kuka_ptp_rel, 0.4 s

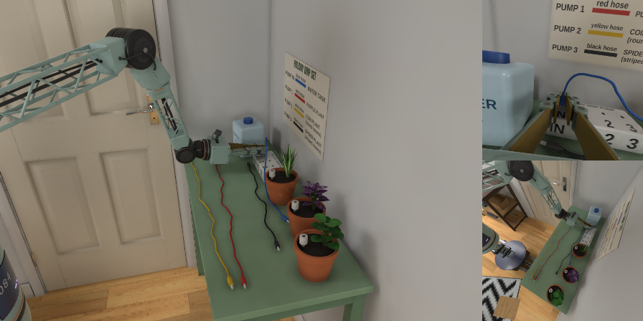R joints -44 77 85 -137 67 -12, 958 609 79, 98 9 -17, 9 -100 0, 13. Torso joints 232. Camera 572 -754 776, 19 86 -47, 97 -22 -3

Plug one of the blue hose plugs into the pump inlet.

PTP_REL {A1 -0.04, A2 0.36, A3 -0.59, A4 0.62, A5 -0.84, A6 -0.30}
GRIP(0.0)
